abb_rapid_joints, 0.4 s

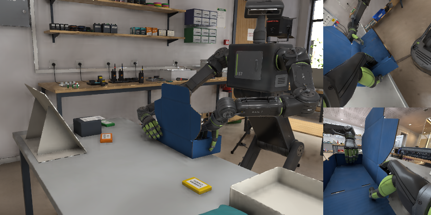R joints 41 25 -37 44 125 -67 -67, 549 -129 808, -13 74 -66, 64 58 51, 55, tips 18 14 121, 21 84 125, 4 84 125, -12 85 122, -28 87 109. L joints 54 35 -64 77 96 -69 -65, 486 121 812, -1 -2 -100, 7 100 -3, 17, tips 16 -33 123, 21 -64 124, 4 -66 124, -12 -64 121, -28 -66 109. Torso joints 420. Base. Camera 1286 893 1202, -57 -80 -20, -81 58 1
T_ROB_R: MoveAbsJ [40.5,25.4,-36.6,44.2,124.6,-67.1,-67.3], vmax, fine, tool0;
T_ROB_R: g_MoveTo 55.0;
T_ROB_R: Set_thumb [18.4,14.2,121.0];
T_ROB_R: Set_index [21.1,84.1,125.3];
T_ROB_R: Set_middle [3.8,84.5,125.4];
T_ROB_R: Set_ring [-12.5,85.1,121.8];
T_ROB_R: Set_little [-27.6,87.1,109.2];
T_ROB_L: MoveAbsJ [54.2,35.0,-63.7,77.4,95.8,-68.7,-65.3], vmax, fine, tool0;
T_ROB_L: g_MoveTo 16.9;
T_ROB_L: Set_thumb [15.9,-33.1,122.5];
T_ROB_L: Set_index [21.3,-64.3,124.3];
T_ROB_L: Set_middle [4.1,-65.5,124.0];
T_ROB_L: Set_ring [-12.0,-64.3,121.4];
T_ROB_L: Set_little [-27.9,-65.6,109.2];
Set_torso [420.4];
Set_base [0.0,0.0,0.0];

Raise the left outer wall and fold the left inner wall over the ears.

T_ROB_R: MoveAbsJ [40.5,24.1,-36.3,40.9,124.5,-68.2,-70.9], vmax, fine, tool0;
T_ROB_R: g_MoveTo 65.2;
T_ROB_R: Set_thumb [-5.5,2.3,118.0];
T_ROB_R: Set_index [22.0,79.6,125.3];
T_ROB_R: Set_middle [3.8,84.7,125.4];
T_ROB_R: Set_ring [-12.5,85.3,121.8];
T_ROB_R: Set_little [-27.6,87.3,109.1];
T_ROB_L: MoveAbsJ [50.6,35.6,-59.2,73.8,103.0,-68.4,-73.6], vmax, fine, tool0;
T_ROB_L: g_MoveTo 0.0;
T_ROB_L: Set_thumb [16.8,-49.6,117.5];
T_ROB_L: Set_index [20.7,-52.1,120.9];
T_ROB_L: Set_middle [4.1,-59.0,122.4];
T_ROB_L: Set_ring [-12.2,-61.7,120.4];
T_ROB_L: Set_little [-28.0,-61.6,109.2];
Set_base [0.0,0.1,0.0];
